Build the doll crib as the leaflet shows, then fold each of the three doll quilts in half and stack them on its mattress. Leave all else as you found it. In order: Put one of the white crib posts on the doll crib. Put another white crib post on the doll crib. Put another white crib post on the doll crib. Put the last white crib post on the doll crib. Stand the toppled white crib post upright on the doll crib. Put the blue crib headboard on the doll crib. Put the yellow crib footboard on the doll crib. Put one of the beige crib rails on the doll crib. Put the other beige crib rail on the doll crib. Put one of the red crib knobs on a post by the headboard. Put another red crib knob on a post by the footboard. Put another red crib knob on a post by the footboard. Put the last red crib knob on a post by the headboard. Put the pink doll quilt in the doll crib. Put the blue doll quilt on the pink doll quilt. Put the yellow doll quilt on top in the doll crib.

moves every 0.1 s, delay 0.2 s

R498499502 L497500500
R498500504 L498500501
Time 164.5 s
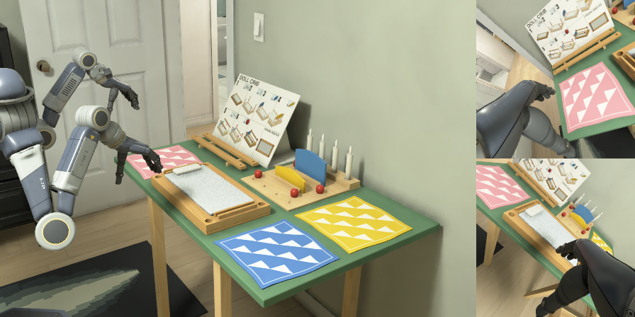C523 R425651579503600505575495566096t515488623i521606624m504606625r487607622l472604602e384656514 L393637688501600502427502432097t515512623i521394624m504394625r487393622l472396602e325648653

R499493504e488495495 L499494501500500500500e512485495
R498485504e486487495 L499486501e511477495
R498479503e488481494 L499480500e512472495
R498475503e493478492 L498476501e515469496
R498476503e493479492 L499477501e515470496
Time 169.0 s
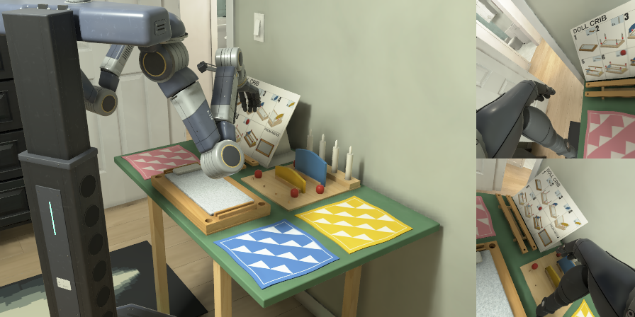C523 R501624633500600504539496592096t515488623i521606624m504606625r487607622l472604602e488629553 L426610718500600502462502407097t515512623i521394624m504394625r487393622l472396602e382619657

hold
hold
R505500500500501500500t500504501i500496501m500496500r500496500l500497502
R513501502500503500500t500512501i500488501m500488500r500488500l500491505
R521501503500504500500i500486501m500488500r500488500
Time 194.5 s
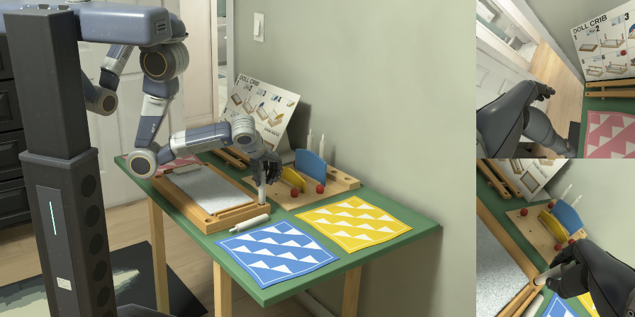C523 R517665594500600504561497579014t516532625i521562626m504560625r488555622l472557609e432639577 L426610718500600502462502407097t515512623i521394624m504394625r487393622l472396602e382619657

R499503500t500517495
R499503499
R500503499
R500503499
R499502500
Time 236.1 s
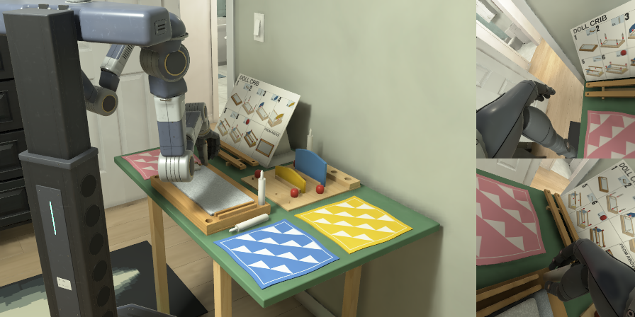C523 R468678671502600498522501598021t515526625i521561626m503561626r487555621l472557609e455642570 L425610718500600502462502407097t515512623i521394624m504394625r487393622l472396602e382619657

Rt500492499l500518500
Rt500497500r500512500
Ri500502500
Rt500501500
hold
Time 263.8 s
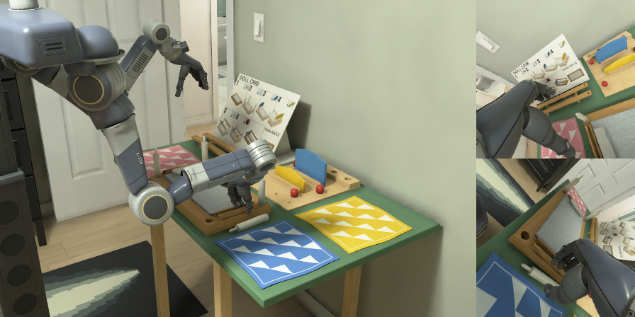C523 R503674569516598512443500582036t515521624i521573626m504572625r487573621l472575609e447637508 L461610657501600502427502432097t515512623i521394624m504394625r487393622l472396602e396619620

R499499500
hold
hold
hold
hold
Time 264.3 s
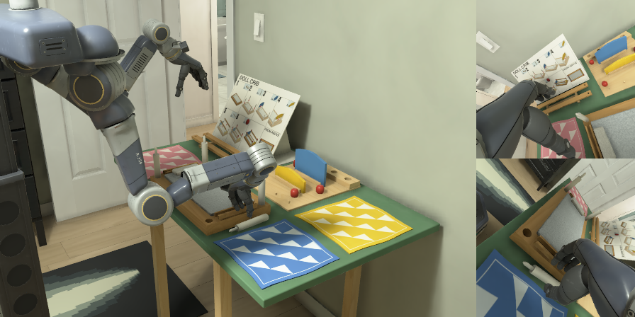C523 R503676569517598512443500582036t515521624i521573626m504572625r487573621l472575609e447638508 L461610657501600502427502432097t515512623i521394624m504394625r487393622l472396602e396619620

R499501499
R499503499
R499504500
R499504500
R499504500
R499505499
R499505499
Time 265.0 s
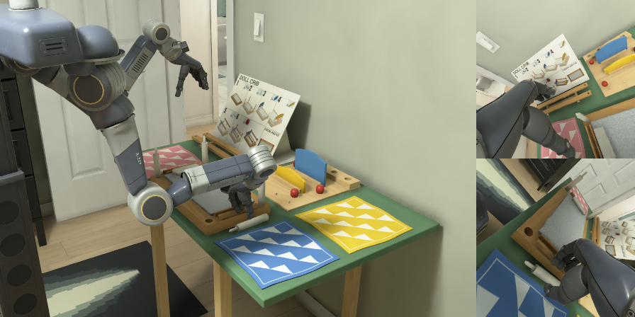C523 R503678569517598512443500582036t515521624i521573626m504572625r487573621l472575609e446638509 L461610657501600502427502432097t515512623i521394624m504394625r487393622l472396602e396619620

R499504499
R499504500
R499504500
R499504500
R499505500
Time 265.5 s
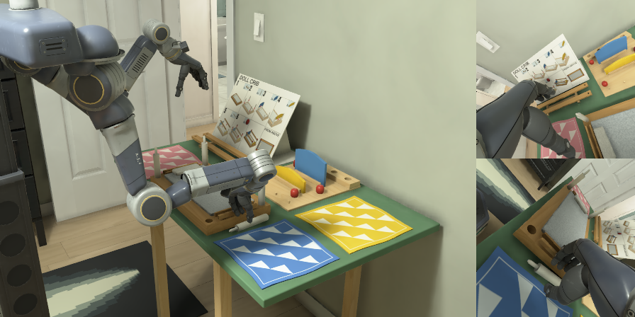C523 R503681569517598512443500582036t515521624i521573626m504572625r487573621l472575609e446638509 L461610657501600502427502432097t515512623i521394624m504394625r487393622l472396602e396619620

R499505499
R499504499
R498505500
R498505500m500502501
R499505500
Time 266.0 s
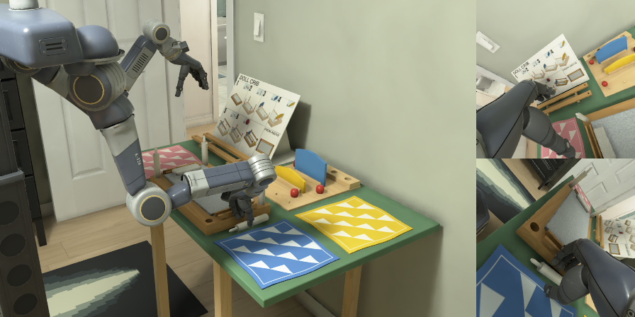C523 R503683569517598512443500582035t515521624i521573626m504571625r487573621l472575609e446638509 L461610657501600502427502432097t515512623i521394624m504394625r487393622l472396602e396619620

R499505500m500504501
R499505500
R499504499m500504501
R499499500500500500500
hold
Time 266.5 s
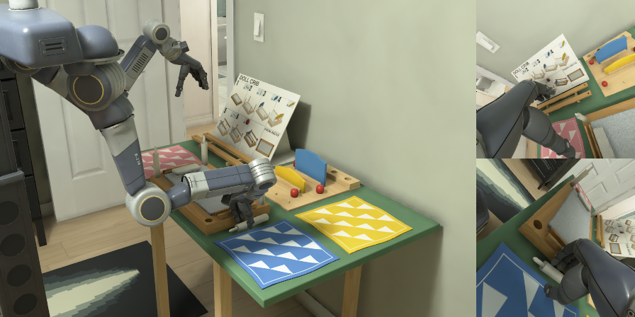C523 R504685568517598513443499582035t515521624i521573626m504571625r487573621l472575609e445638509 L461610657501600502427502432097t515512623i521394624m504394625r487393622l472396602e396619620

hold
hold
hold
hold
hold
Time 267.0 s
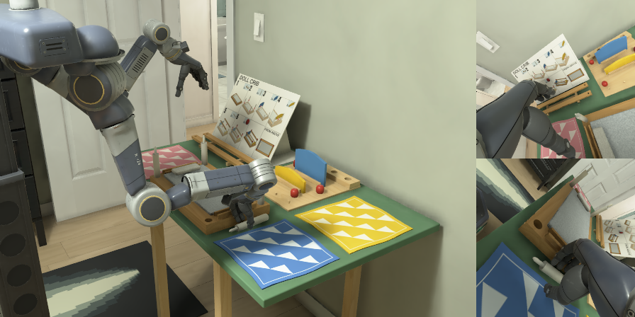C523 R504685568517598513443499582036t515521624i521573626m504573626r487573621l472575609e445638509 L461610657501600502427502432097t515512623i521394624m504394625r487393622l472396602e396619620

R500499499499500500500m500501500
R501499499
R502499499499499499500m500500499
R502498498m500499499
R501499498
R500501498m500499500
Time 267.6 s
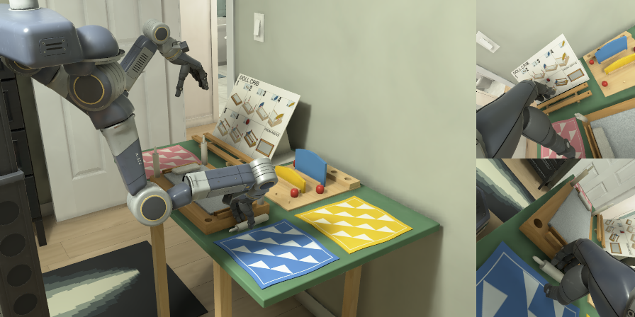C523 R504685568517598512443500582037t515521624i521573626m504574626r487573621l472575609e446638509 L461610657501600502427502432097t515512623i521394624m504394625r487393622l472396602e396619620

R501500497
R502500496
R502500496
R502500495i500498499
R502501495
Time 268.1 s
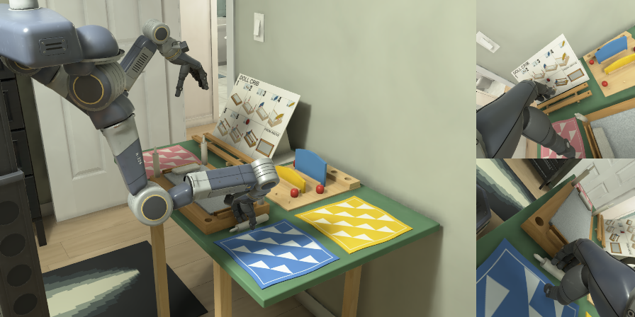C523 R505685567517598512442500582037t515521624i521574626m504573625r487573621l472575609e447638508 L461610657501600502427502432097t515512623i521394624m504394625r487393622l472396602e396619620

R502501495
R502501496i500499500
R501501496
R501501496i501501501
R501500496
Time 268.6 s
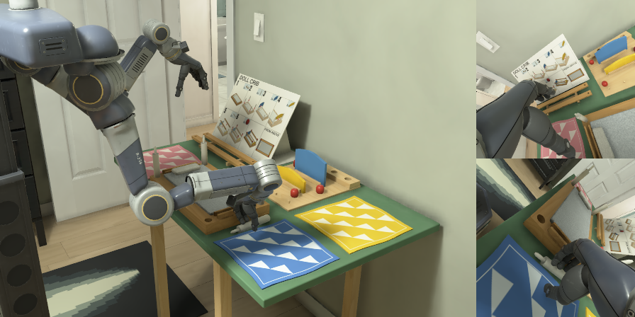C523 R507685565517598512443500582035t515521624i521571624m504573625r487573621l472575609e448637508 L461610657501600502427502432097t515512623i521394624m504394625r487393622l472396602e396619620

R501500496
R501500496i500502501
R502500496
R502499496i500502500
hold
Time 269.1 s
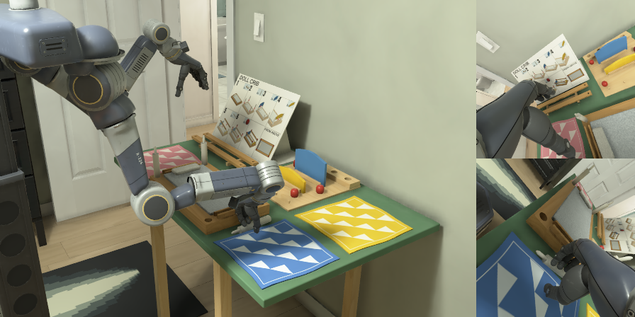C523 R508685562517598512442500582035t515521624i521571625m504573625r487573621l472575609e448637508 L461610657501600502427502432097t515512623i521394624m504394625r487393622l472396602e396619620

Ri500500499
hold
hold
hold
R499498500504500503500t500502500i500498500m500498500r500498500l501498500
R499497500508500506500t500504500i500499500m500499500
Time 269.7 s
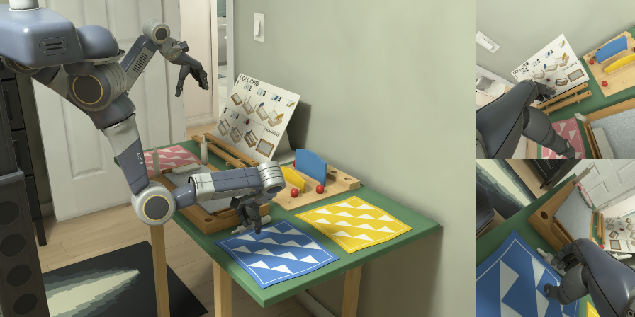C523 R509685561517598512442500582036t515521624i521572625m504573625r487573621l472575609e449637507 L461610657501600502427502432097t515512623i521394624m504394625r487393622l472396602e396619620

R499496500509500506500t500502500i500499500m500498500
R498496501509500506500t500503499i500499500m500499500
R495498505t501509498i500496499m500497499
R493500509t500501500i500501500m500500501
R492500511500500500500t500496501i500501501m500501501
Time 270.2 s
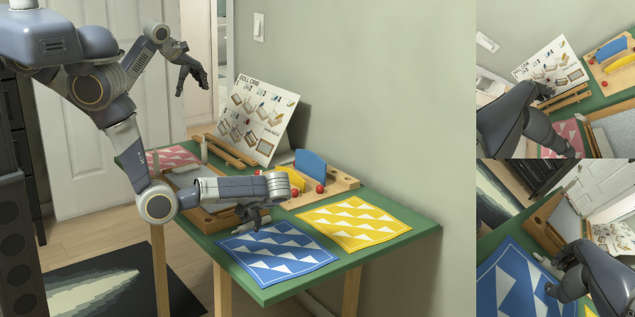C523 R508684562508596525443483581030t515525624i521571625m504570625r487571621l473573609e451636507 L461610657501600502427502432097t515512623i521394624m504394625r487393622l472396602e396619620

R492500511
hold
R498499502
hold
hold
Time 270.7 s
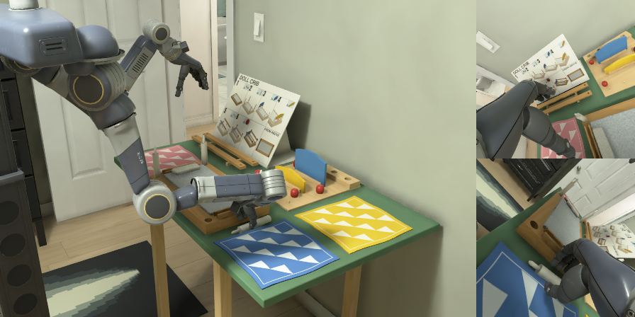C523 R505684567507596525443483581032t515524624i521571626m504571626r487571621l473573609e449637508 L461610657501600502427502432097t515512623i521394624m504394625r487393622l472396602e396619620

hold
R499501499
R499502500
R498502500
R498502500
R499503500
R499503500
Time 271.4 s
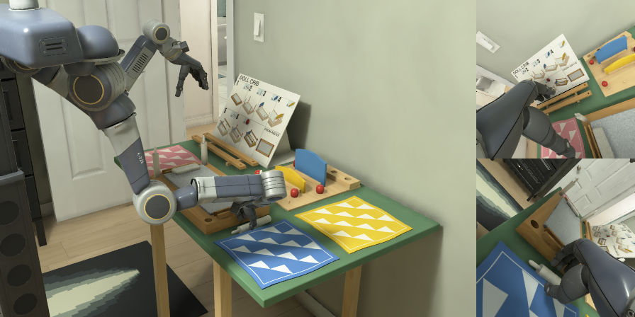C523 R505685567507596525443483581032t515523624i521571626m504571626r487571621l473573609e449637509 L461610657501600502427502432097t515512623i521394624m504394625r487393622l472396602e396619620

R499502500
R499502500
R499502500
R499502500
R499502500
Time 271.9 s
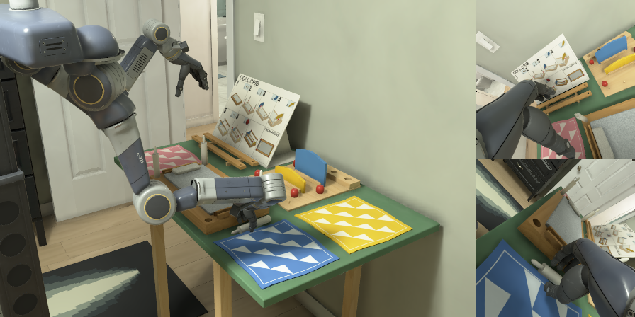C523 R505687567507596525443483581032t515523624i521571626m504571626r487571621l473573609e449637509 L461610657501600502427502432097t515512623i521394624m504394625r487393622l472396602e396619620

R499503500
R498503500
R498502500
R499501500
hold
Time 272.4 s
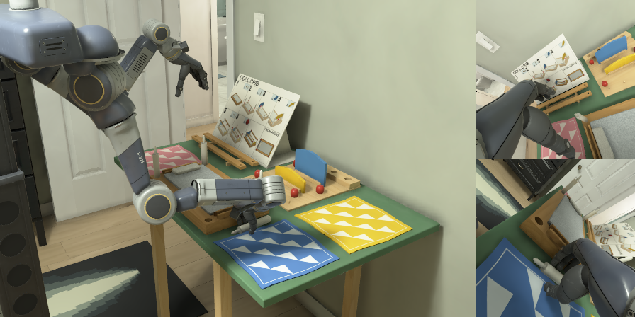C523 R505689568507596525443483581032t515523624i521571626m504571626r487571621l473573609e449637509 L461610657501600502427502432097t515512623i521394624m504394625r487393622l472396602e396619620

hold
hold
R499499500499499500500t500505500i500494500m500494500r500496500l500495500
R499500500498499500500
R498500500498499500500i500494499m500494499r500496500l500495500
R498500501498499500500t500504500i500501499r500496500l500495500
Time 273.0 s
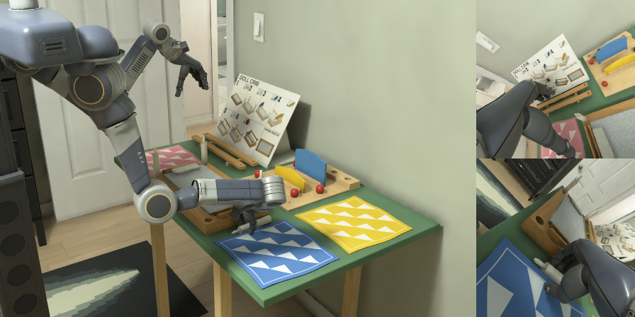C523 R505689568507597524443484580027t515526624i521568626m504568626r487569621l473570609e450637509 L461610657501600502427502432097t515512623i521394624m504394625r487393622l472396602e396619620

R499500501498499500500i500503500m500500499r500496500
R499500500498499500500t500504500m500501500r500496500l500496500
R499500500498499500500t500502499i500499500m500499500r500496500
R499500500498499500500t500507498i500495499m500496500l500498500
R499499500t501512496i499492498m500495499r500497500
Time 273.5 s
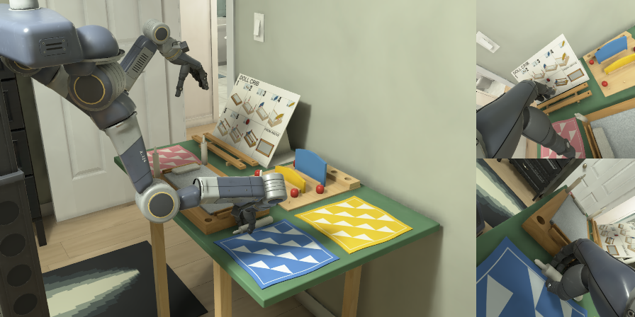C523 R505690568507598521441487580021t516531624i521568625m504565625r487563621l473563609e451636509 L461610657501600502427502432097t515512623i521394624m504394625r487393622l472396602e396619620

R499499500t501512496r500499500
Ri500493498m500495498r500498499l500499500
hold
hold
hold
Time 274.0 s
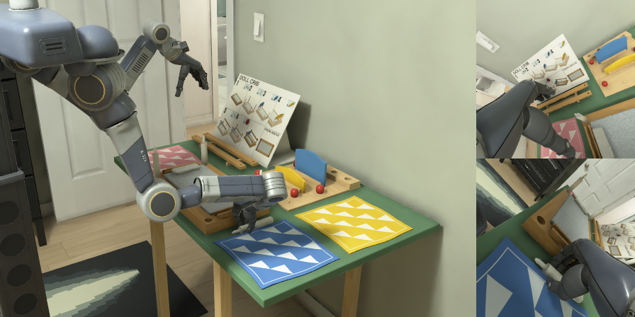C523 R505690568506598519441488580017t516532623i521565625m504564625r487561621l473562609e451636509 L461610657501600502427502432097t515512623i521394624m504394625r487393622l472396602e396619620

hold
Rr501500500
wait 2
R499497500
R499495500
R499493499
R499491499
R499490499
